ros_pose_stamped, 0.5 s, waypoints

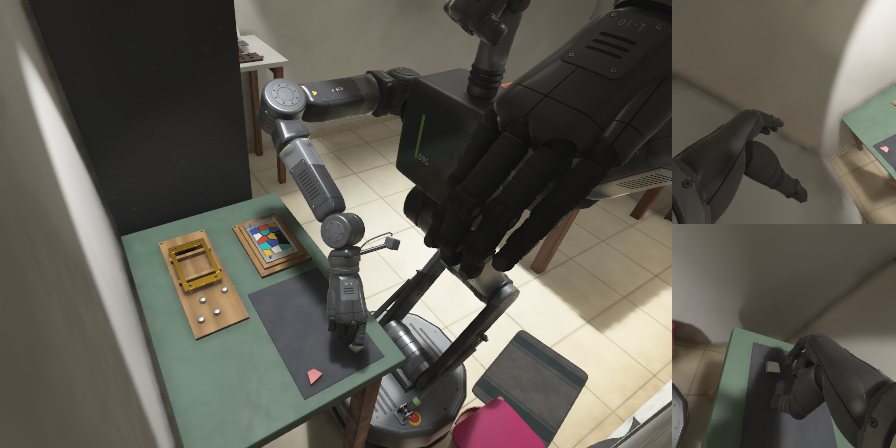R 366 143 33, 1 1 -100, 39 92 1, 13, tips 17 27 106, 17 67 107, 7 43 74, -10 40 66, -21 39 59. L 456 401 577, 0 0 -100, -100 0 0, 96, tips 15 12 123, 21 -106 124, 4 -106 125, -13 -107 122, -28 -104 102. Base. Camera 689 528 756, -43 -63 -65, -85 52 6
right_pose: {position: {x: 0.3662, y: 0.1431, z: 0.0326}, orientation: {x: 0.197, y: 0.980, z: 0.007, w: 0.002}}
right_gripper: {position: 0.0128}
right_thumb: {thumb_x: 0.0172, thumb_y: 0.0272, thumb_z: 0.1062}
right_index: {index_x: 0.0175, index_y: 0.0666, index_z: 0.1072}
right_middle: {middle_x: 0.0065, middle_y: 0.0433, middle_z: 0.0740}
right_ring: {ring_x: -0.0101, ring_y: 0.0403, ring_z: 0.0658}
right_little: {little_x: -0.0213, little_y: 0.0392, little_z: 0.0593}
left_pose: {position: {x: 0.4559, y: 0.4010, z: 0.5771}, orientation: {x: 0.708, y: -0.707, z: 0.000, w: 0.002}}
left_gripper: {position: 0.0960}
left_thumb: {thumb_x: 0.0150, thumb_y: 0.0120, thumb_z: 0.1231}
left_index: {index_x: 0.0211, index_y: -0.1057, index_z: 0.1242}
left_middle: {middle_x: 0.0040, middle_y: -0.1062, middle_z: 0.1253}
left_ring: {ring_x: -0.0126, ring_y: -0.1069, ring_z: 0.1215}
left_little: {little_x: -0.0282, little_y: -0.1044, little_z: 0.1022}
base: {forward: 0.0000, left: 0.0000, turn_left: 0.000}

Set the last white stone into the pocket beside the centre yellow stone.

right_pose: {position: {x: 0.3652, y: 0.1647, z: 0.0166}, orientation: {x: 0.085, y: 0.996, z: 0.017, w: 0.000}}
right_gripper: {position: 0.0129}
right_thumb: {thumb_x: 0.0171, thumb_y: 0.0257, thumb_z: 0.1067}
right_index: {index_x: 0.0172, index_y: 0.0662, index_z: 0.1078}
right_middle: {middle_x: 0.0065, middle_y: 0.0441, middle_z: 0.0735}
right_ring: {ring_x: -0.0106, ring_y: 0.0401, ring_z: 0.0652}
right_little: {little_x: -0.0209, little_y: 0.0400, little_z: 0.0587}
left_pose: {position: {x: 0.4559, y: 0.4011, z: 0.5777}, orientation: {x: 0.708, y: -0.706, z: 0.000, w: 0.002}}
base: {forward: 0.0005, left: 0.0006, turn_left: 0.000}
